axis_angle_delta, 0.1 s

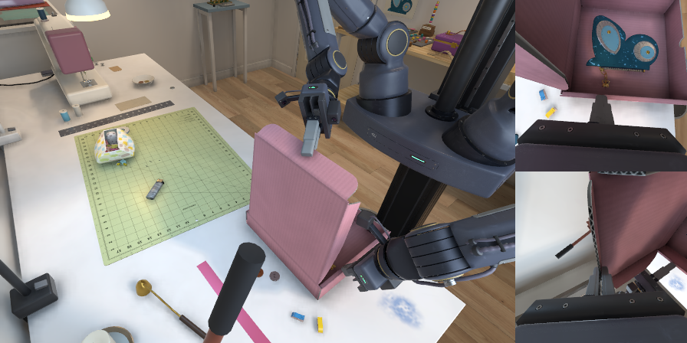R 547 -3 308, 74 57 -35, -42 -1 -91, 3. L 514 136 59, 1 -48 -88, -100 0 -1, 0. Base. Camera 883 275 621, -47 -60 -65, -80 60 2

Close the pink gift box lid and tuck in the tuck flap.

right position: -0.7 0.0 -1.1; rotation: 0.03 -1.00 0.00 16.9; gripper: 0.4
left position: -0.1 0.0 -0.5; rotation: 0.85 0.49 0.21 0.6; gripper: 0.0
base: 0.0 0.0 0.0
